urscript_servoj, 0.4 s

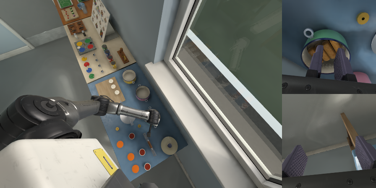R joints -36 29 -95 92 -41 -73 135, -290 -111 142, 0 0 -100, 42 91 0, 94. L joints 14 18 -60 87 22 -79 77, 333 72 101, 0 0 -100, -37 93 0, 24. Torso joints 653. Base. Head 46 69. Camera 199 40 976, 25 26 -93, 72 -69 0
servoj([-0.6350, 0.5013, -1.6567, 1.6140, -0.7150, -1.2660, 2.3618]) # right
rq_move(0) # right
servoj([0.2508, 0.3181, -1.0549, 1.5232, 0.3827, -1.3822, 1.3493]) # left
rq_move(190) # left
set_torso([0.653])
set_base([0.000, 0.000, 0.0000])
set_head([0.8092, 1.2007])

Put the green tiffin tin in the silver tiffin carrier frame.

servoj([-0.6353, 0.5016, -1.6569, 1.6154, -0.7157, -1.2668, 2.3614]) # right
servoj([0.1685, 0.2927, -0.9878, 1.5596, 0.3055, -1.4110, 1.6166]) # left
set_base([0.000, 0.000, 0.0003])
